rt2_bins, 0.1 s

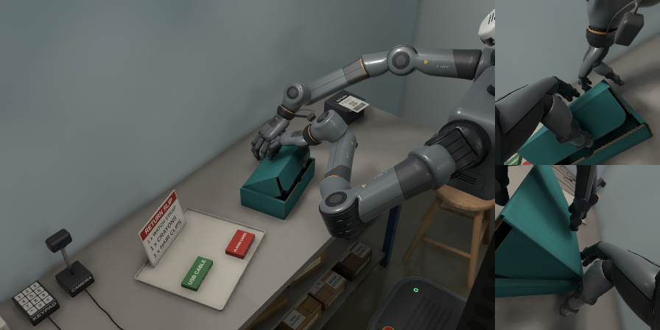R 665 135 61, 1 1 -100, 34 94 1, 90, tips 17 -7 124, 28 100 125, 6 100 125, -17 100 121. L 559 192 129, 15 4 -99, -97 -19 -15, 84, tips 16 1 124, 28 -98 126, 6 -100 125, -17 -97 121. Camera -162 1241 1165, 50 -58 -64, -78 -62 -4

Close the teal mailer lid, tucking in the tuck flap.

0 128 128 128 128 128 128 17 128 128 128 128 128 128 128 128 128 128 128 128 128 128 127 130 123 128 79 128 128 128 128 129 128 128 128 128 128 128 128
